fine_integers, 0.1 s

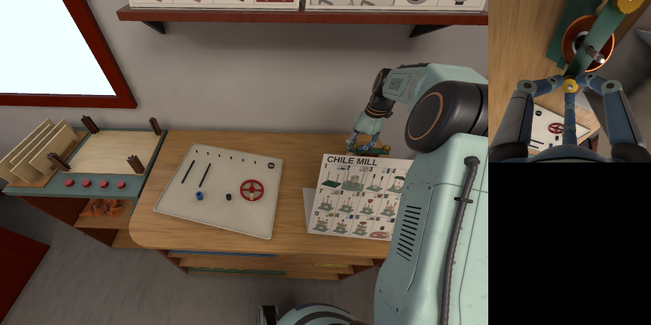R 591 -186 169, 0 -4 -100, -100 3 -1, 22, tips 0 -19 146, 17 9 146, -16 10 146. Base. Camera 46 214 701, 63 3 -77, 5 -100 0
59144,-18558,16878,21679,-22424,461,2158,0,-1862,14617,1674,939,14595,-1593,952,14578,0,0,0

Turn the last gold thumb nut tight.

59125,-18565,16881,21655,-22410,462,650,0,-1162,14317,680,445,14201,-691,451,14180,0,-4,-2
